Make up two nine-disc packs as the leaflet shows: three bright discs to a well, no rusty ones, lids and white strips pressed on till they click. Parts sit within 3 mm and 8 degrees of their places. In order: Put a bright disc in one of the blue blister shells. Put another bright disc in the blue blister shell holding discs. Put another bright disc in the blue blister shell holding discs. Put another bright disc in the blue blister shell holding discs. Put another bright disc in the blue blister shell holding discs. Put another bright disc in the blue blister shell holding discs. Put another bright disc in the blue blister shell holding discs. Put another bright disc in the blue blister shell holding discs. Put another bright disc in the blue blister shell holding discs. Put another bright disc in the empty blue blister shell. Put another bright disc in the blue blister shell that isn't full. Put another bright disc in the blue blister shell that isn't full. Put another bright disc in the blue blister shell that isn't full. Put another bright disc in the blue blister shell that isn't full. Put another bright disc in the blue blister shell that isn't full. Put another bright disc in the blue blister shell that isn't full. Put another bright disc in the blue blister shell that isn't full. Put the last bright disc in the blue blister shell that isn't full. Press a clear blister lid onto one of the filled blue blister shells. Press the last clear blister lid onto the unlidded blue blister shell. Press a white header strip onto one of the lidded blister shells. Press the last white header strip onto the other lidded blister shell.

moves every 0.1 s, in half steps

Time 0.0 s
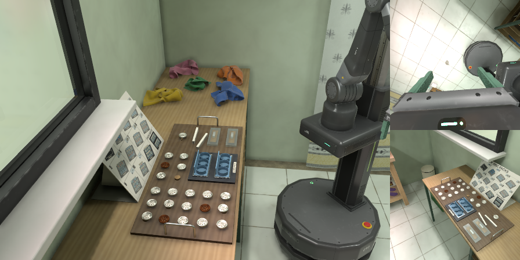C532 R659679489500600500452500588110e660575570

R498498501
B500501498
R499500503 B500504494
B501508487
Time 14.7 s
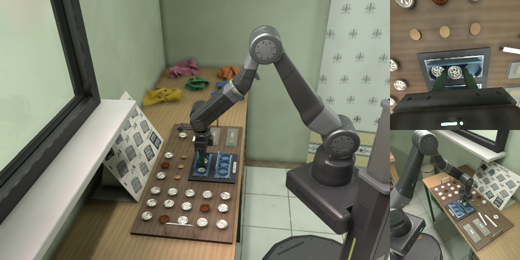C532 R495726543500600500517500599050e548596519

hold
R498486494
R492464484
R474454474
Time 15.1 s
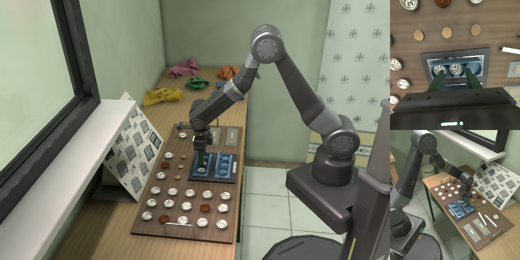C532 R494723541500600500517500599052e550594518

R450464471
R427482473
R413496473
R406506473
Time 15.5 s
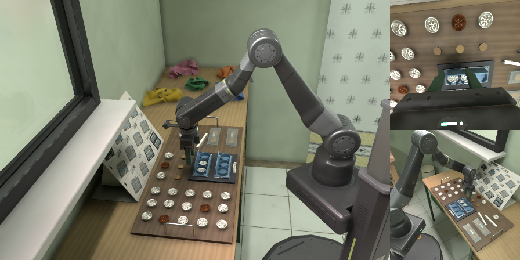C532 R479718535501600500517500599052e545598514

R401512474499500503500
R404516477
R412520479
R431524483
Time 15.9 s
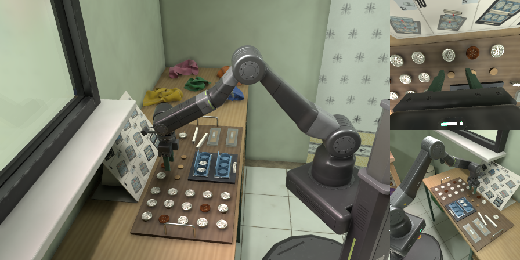C532 R459722530500600500517500599052e533611512

R453526488
R475520495
hold
R502500499
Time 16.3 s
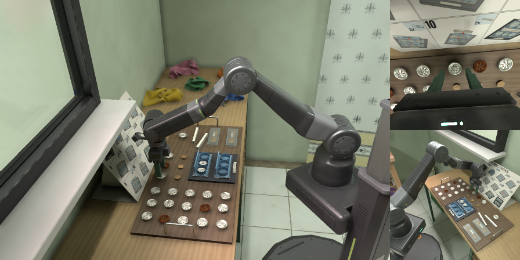C532 R452726529500600500517500599052e528617511

R502498499500500500500
hold
hold
R503514501
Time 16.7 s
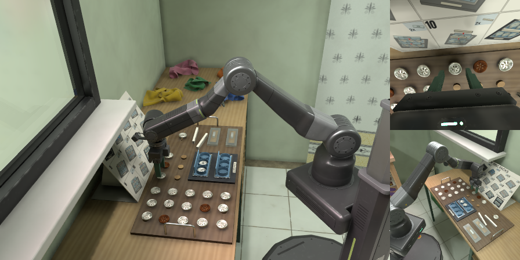C532 R451726528500600500517500599052e528618511

R503528501
R503528501
R502516499
hold
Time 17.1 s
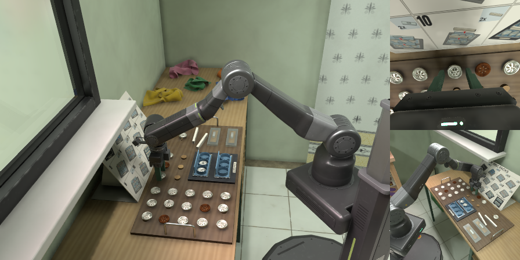C532 R452732529500600500517500599052e526620511

R502502499
R503500501500500500483
R503498501
hold
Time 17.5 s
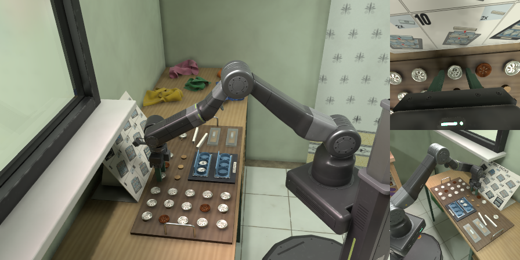C532 R452732529500600500517500599052e526620511

hold
hold
hold
hold
hold
